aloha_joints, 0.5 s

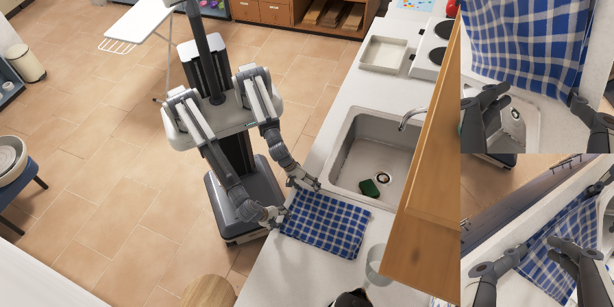R joints -10 85 207 34 -83 -100, 652 74 939, -6 55 -83, -27 80 54, 29, tips 0 -23 146, 12 23 147, -12 23 147. L joints -4 85 3 -24 -66 55, 558 229 952, 36 36 -86, -61 -61 -50, 81, tips 0 50 146, 12 -48 147, -12 -48 147. Torso joints 689. Camera 1329 -107 2336, -62 4 -78, 28 94 -17
[-0.067, 1.489, 0.003, -0.427, -1.156, 0.961, 0.64, 0.000, 0.050, 0.146, 0.012, -0.048, 0.147, -0.012, -0.048, 0.147, -0.177, 1.483, 0.207, 0.586, -1.457, -1.748, 0.23, 0.000, -0.023, 0.146, 0.012, 0.023, 0.147, -0.012, 0.023, 0.147, 0.689]

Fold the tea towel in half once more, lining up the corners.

[-0.089, 1.500, 0.011, -0.437, -1.176, 0.975, 0.64, 0.000, 0.049, 0.146, 0.012, -0.048, 0.147, -0.012, -0.048, 0.147, -0.176, 1.480, 0.208, 0.586, -1.455, -1.750, 0.29, 0.000, -0.030, 0.147, 0.012, 0.023, 0.147, -0.012, 0.022, 0.147, 0.688]
